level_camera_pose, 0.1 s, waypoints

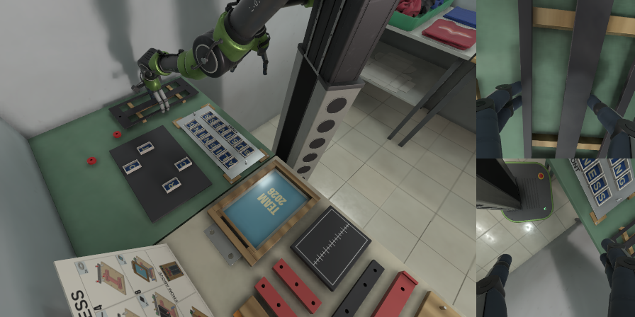R 65 522 839, -21 98 -4, -96 -22 -18, 126, tips 0 -75 146, 12 74 147, -12 74 147. L -334 661 778, 0 100 0, -67 0 74, 90, tips 0 54 145, 12 -53 147, -12 -53 147. Base. Camera 1534, 3 81 59, 100 -4 0
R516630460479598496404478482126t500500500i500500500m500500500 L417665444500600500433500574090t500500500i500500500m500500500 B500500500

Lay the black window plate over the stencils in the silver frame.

R516630460478598496404478482126 L417661444500600501434499575075t500472498i500523499m500524499
